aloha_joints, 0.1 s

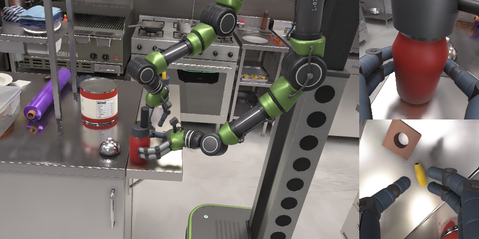R joints -39 25 46 -2 -112 -3, 419 48 45, -1 -1 -100, 74 67 -1, 22, tips 0 -20 145, 12 19 147, -12 19 146. L joints 3 -17 62 139 -45 -56, 447 215 57, 95 25 -18, 25 -97 0, 58, tips 0 38 145, 12 -37 146, -12 -38 146. Torso joints 818. Base. Camera 330 1110 652, 0 -88 -48, -99 -5 9
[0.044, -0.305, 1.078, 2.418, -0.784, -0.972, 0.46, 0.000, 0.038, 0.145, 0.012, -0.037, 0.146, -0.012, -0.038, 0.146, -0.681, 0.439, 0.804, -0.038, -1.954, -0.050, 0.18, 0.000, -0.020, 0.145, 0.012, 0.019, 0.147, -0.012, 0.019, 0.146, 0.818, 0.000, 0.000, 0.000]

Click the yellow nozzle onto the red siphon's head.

[0.048, -0.303, 1.073, 2.415, -0.789, -0.972, 0.34, 0.000, 0.014, 0.139, 0.012, -0.016, 0.142, -0.012, -0.017, 0.142, -0.709, 0.422, 0.835, -0.133, -1.947, -0.202, 0.18, 0.000, -0.020, 0.145, 0.012, 0.019, 0.147, -0.012, 0.019, 0.146, 0.818, 0.000, 0.000, 0.000]
